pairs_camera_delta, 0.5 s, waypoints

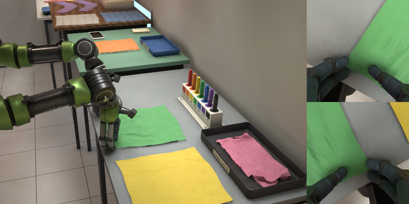R -130 124 1108, 0 89 46, -23 45 -86, 30, tips 0 -25 146, 12 21 147, -12 22 147. L -176 43 1265, 1 89 45, 73 31 -62, 30, tips 0 25 146, 12 -23 147, -12 -21 147. Base. Camera 634, 0 -89 -46

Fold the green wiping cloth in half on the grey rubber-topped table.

R: position x=+0 y=+3 z=+1 rotation rx=-0.4 ry=-0.1 rz=+0.1 grip=-18 thumb thumb_x=+0 thumb_y=+10 thumb_z=-1 index index_x=+0 index_y=-10 index_z=+0 middle middle_x=+0 middle_y=-9 middle_z=+0 | L: position x=-2 y=+2 z=+3 rotation rx=+0.6 ry=-0.3 rz=+0.5 grip=-8 thumb thumb_x=+0 thumb_y=+2 thumb_z=-1 index index_x=+0 index_y=+9 index_z=+0 middle middle_x=+0 middle_y=+9 middle_z=+0 | base forward=+0 left=+0 turn_left=+0.0
